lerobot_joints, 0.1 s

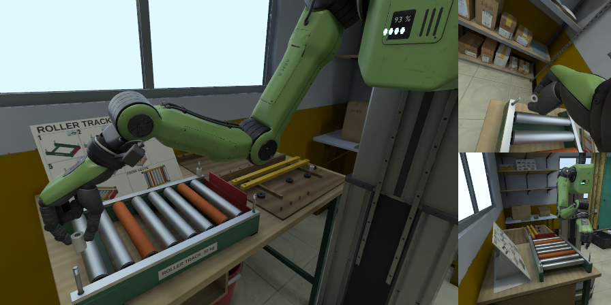R joints 19 11 95 -78 18, 583 -257 169, 0 0 -100, 95 -31 0, 5, tips 15 33 124, 15 61 125, 7 45 63, -10 43 56. Torso joints 843. Base. Camera 592 150 445, -59 -74 -34, -79 61 4
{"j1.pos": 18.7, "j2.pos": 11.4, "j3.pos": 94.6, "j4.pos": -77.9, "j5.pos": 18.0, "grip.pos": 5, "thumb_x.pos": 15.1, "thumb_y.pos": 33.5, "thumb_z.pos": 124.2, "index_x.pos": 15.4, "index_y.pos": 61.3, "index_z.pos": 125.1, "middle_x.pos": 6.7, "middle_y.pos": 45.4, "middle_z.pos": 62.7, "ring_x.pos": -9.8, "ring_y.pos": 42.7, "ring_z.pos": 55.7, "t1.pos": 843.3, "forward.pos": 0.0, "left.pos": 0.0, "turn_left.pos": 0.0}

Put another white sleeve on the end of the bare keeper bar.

{"j1.pos": 18.3, "j2.pos": 11.6, "j3.pos": 95.3, "j4.pos": -78.1, "j5.pos": 18.1, "grip.pos": 0, "thumb_x.pos": 16.2, "thumb_y.pos": 43.6, "thumb_z.pos": 121.4, "index_x.pos": 16.7, "index_y.pos": 51.0, "index_z.pos": 121.9, "middle_x.pos": 6.7, "middle_y.pos": 45.4, "middle_z.pos": 62.6, "ring_x.pos": -9.8, "ring_y.pos": 42.7, "ring_z.pos": 55.7, "t1.pos": 843.3, "forward.pos": 12.5, "left.pos": 0.0, "turn_left.pos": 0.2}
